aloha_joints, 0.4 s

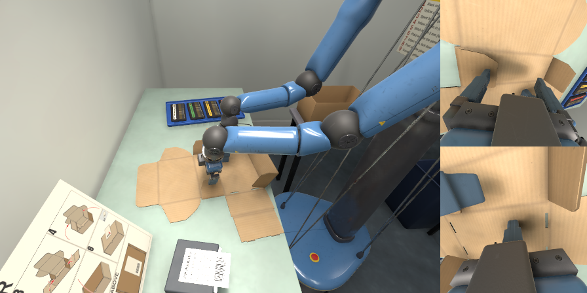R joints -13 16 73 10 -82 5, 538 -71 16, 8 19 -98, 13 -98 -18, 0. L joints -13 30 54 22 -76 17, 606 10 48, 6 -38 -92, 12 -92 38, 94. Torso joints 741. Base. Camera 639 563 635, -9 -75 -65, -99 11 2
[-0.232, 0.531, 0.941, 0.376, -1.334, 0.299, 1.00, -0.230, 0.283, 1.268, 0.167, -1.433, 0.089, 0.00, 0.741, 0.000, 0.000, 0.000]

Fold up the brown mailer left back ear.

[-0.221, 0.536, 0.961, 0.332, -1.376, 0.306, 0.96, -0.231, 0.284, 1.242, 0.167, -1.408, 0.086, 0.00, 0.741, 0.000, 0.000, 0.000]
